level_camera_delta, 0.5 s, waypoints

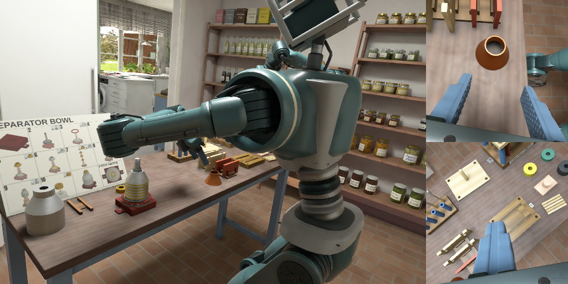R 216 104 1231, -20 82 54, 94 0 34, 0. L -12 353 971, 46 82 34, 61 -1 -80, 60. Base. Camera 470, 3 28 96, 99 -10 0

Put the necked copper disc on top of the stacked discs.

R500500500500500500504 L564530560500498501500 B500500500
